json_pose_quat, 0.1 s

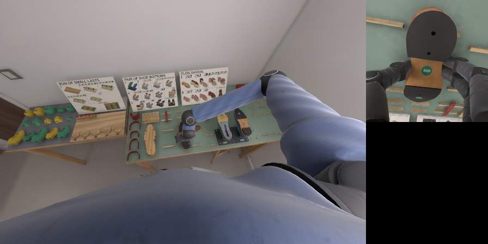R 480 -22 40, 26 7 -96, -23 97 0, 55, tips 0 -39 177, 15 37 178, -15 40 178. Base. Camera 123 -6 942, 49 0 -87, -1 -100 0
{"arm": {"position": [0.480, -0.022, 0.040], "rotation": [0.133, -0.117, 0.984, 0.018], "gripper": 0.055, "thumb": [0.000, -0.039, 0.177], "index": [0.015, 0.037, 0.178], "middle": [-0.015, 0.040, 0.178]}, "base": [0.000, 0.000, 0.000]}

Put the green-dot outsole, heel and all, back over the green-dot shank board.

{"arm": {"position": [0.479, -0.022, 0.045], "rotation": [0.132, -0.117, 0.984, 0.017], "gripper": 0.041, "thumb": [0.000, -0.023, 0.173], "index": [0.015, 0.025, 0.176], "middle": [-0.015, 0.025, 0.176]}}
